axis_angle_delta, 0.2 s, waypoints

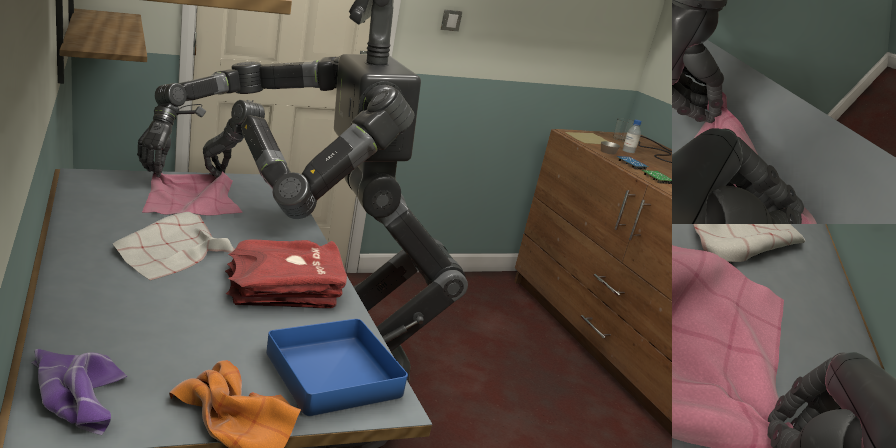R 599 -65 40, -1 0 -100, 41 91 0, 0, tips 20 52 120, 21 62 127, 4 45 123, -13 48 122, -28 50 109. L 421 -50 54, -21 -19 -96, -93 33 14, 0, tips 15 -44 124, 21 -52 126, 4 -50 126, -13 -48 122, -28 -49 109. Base. Camera 636 1921 784, -26 -88 -40, -96 23 13

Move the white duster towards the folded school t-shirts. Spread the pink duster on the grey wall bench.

right position: 0.1 0.2 -0.4; rotation: 0.56 -0.76 -0.33 0.1; thumb: -0.2 1.0 -0.5; index: -0.1 -1.6 -0.6; middle: 0.0 -0.1 -0.1; ring: 0.0 0.0 0.0; little: 0.0 0.0 0.0
left position: 0.1 0.4 -0.7; rotation: -0.47 0.88 0.07 0.3; thumb: 0.2 -2.1 -0.9; index: -0.1 1.4 -0.5; middle: 0.1 0.6 -0.3; ring: 0.0 -0.1 0.0; little: 0.0 -0.1 0.0
base: 0.0 -0.1 0.0
